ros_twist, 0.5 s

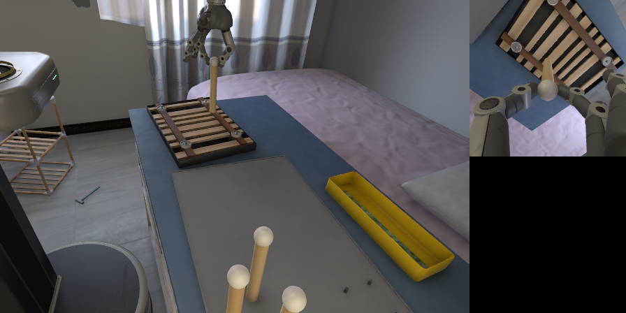R 612 310 1067, 0 0 -100, -79 61 0, 26, tips 0 -26 175, 30 95 176, 0 23 178, -30 96 176. Base. Camera 406 -676 1366, 25 78 -57, 96 -25 7

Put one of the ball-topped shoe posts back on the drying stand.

twist: {linear: {x: 0.007, y: 0.255, z: 0.016}, angular: {x: 0.00, y: -0.01, z: 0.92}}
gripper: {position: 0.011}
thumb: {thumb_x: 0.000, thumb_y: 0.000, thumb_z: 0.000}
index: {index_x: 0.000, index_y: 0.000, index_z: 0.000}
middle: {middle_x: 0.000, middle_y: 0.000, middle_z: 0.000}
ring: {ring_x: 0.000, ring_y: 0.000, ring_z: 0.000}
cmd_vel: {linear: {x: 0.000, y: 0.000}, angular: {z: 0.000}}
